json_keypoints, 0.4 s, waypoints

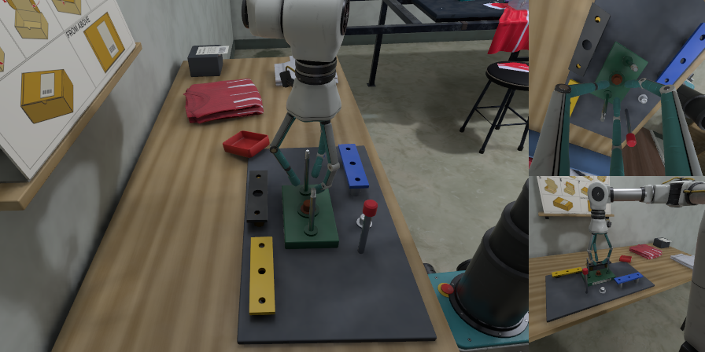R 517 -17 114, 0 0 -100, -100 9 0, 34, tips 0 -24 199, 20 12 199, -20 12 200. Camera 625 473 542, -4 -77 -64, -100 8 -4
{"arm": {"points": [517.4, -17.1, 233.7, 544.1, -19.2, 113.6, 490.1, -14.4, 113.7], "thumb": [0.0, -23.5, 199.2], "index": [20.4, 11.9, 198.9], "middle": [-20.4, 11.5, 199.7]}}

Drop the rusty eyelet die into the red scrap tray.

{"arm": {"points": [516.4, -17.1, 173.1, 540.2, -18.7, 53.2, 493.0, -14.6, 53.1], "thumb": [0.0, -18.5, 200.2], "index": [16.9, 9.4, 199.9], "middle": [-14.9, 9.0, 199.7]}}
